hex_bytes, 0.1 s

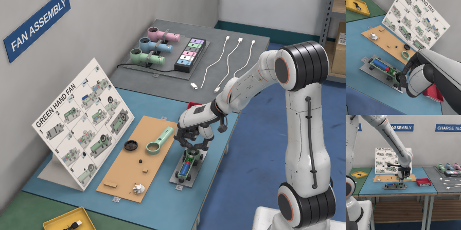R 44 1175 1217, -1 100 0, -94 -1 33, 0, tips 24 55 155, 26 78 157, 9 61 104, -14 57 93, -31 55 84. Base. Camera 2018, -2 64 77, 100 2 0

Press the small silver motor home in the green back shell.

809802810800800800FFF800800800800800800800800800800800800800800800800800800
